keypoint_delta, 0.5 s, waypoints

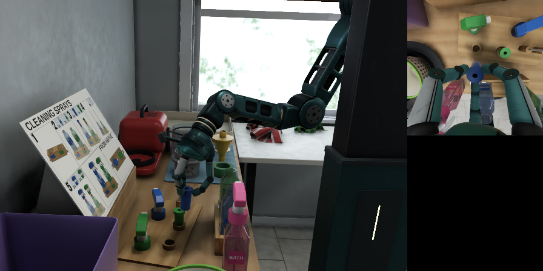R -30 420 867, -20 98 -8, 56 18 81, 29, tips 0 -22 152, 19 11 152, -21 12 152. Base. Camera 602, 1 30 95, 100 -3 0

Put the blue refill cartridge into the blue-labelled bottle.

R578426511512504508493498487t500510496i487493494m513493494 B500500500
